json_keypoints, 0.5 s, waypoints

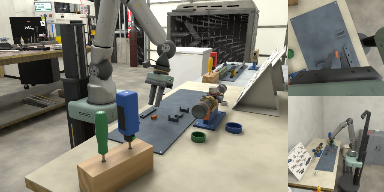R 369 -66 70, -9 -31 -95, -96 28 0, 25. Base. Camera 785 -859 378, -48 82 -30, 87 50 -2
{"arm": {"points": [379.6, -28.3, 183.8, 390.2, -72.0, 70.4, 347.3, -59.6, 70.4]}, "base": [0.0, 0.0, 0.000]}

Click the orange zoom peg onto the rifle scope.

{"arm": {"points": [381.1, -24.8, 131.1, 391.6, -68.5, 17.7, 348.7, -56.3, 17.7]}}
